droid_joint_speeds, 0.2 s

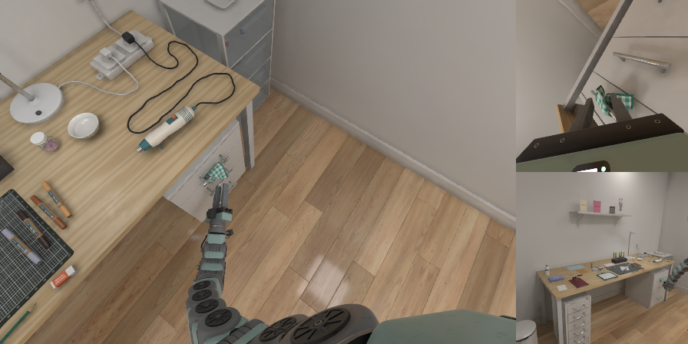R joints 118 -12 -12 9 104 -23 -50, 546 -175 494, 58 -81 -7, 56 46 -69, 37. Torso joints 179. Base. Camera 254 -44 1401, 22 -29 -93, -79 -61 0

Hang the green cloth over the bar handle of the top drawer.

[0.06, 0.04, -0.03, -0.05, -0.01, 0.02, -0.09, 0.66, 0.000, 0.000, 0.000, 0.00]
